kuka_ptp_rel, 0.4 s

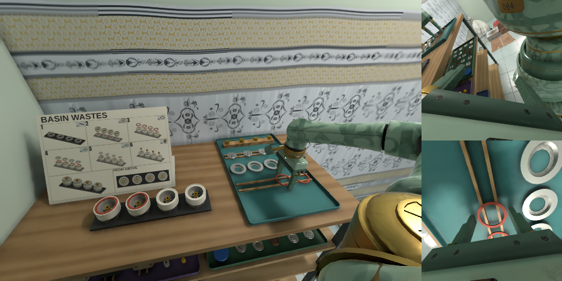R joints 94 102 -102 100 112 -84 -36, 325 -593 23, 0 0 -100, 85 -53 0, 71. L joints 6 20 -21 118 -137 112 -156, 272 37 -18, -35 -82 -45, -53 57 -63, 110. Torso joints 250. Base. Head -43 33. Camera 169 -61 505, 61 -57 -54, -68 -73 0

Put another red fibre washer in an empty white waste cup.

R: PTP_REL {A1 -0.03, A2 -0.24, A3 0.08, A4 -0.32, A5 0.23, A6 -0.17, A7 -0.06}
R: GRIP(56.6)
